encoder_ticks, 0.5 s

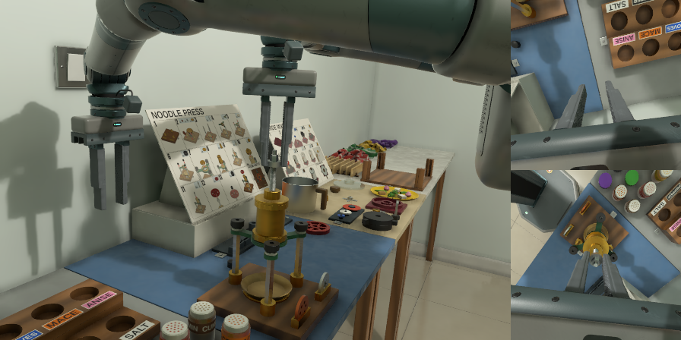R joints 97 4 -90 105 97 -89 161, 468 98 295, 0 0 -100, 87 50 0, 25. L joints 99 25 -118 66 -71 72 -151, 753 228 194, 0 0 -100, 12 99 0, 38. Torso joints 787. Base. Camera 151 808 449, 44 -87 -22, -89 -46 5
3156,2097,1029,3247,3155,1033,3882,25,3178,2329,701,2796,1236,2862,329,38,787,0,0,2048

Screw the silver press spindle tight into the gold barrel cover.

3152,2098,1028,3252,3149,1037,3869,36,3179,2330,701,2799,1235,2861,331,38,786,0,0,2048
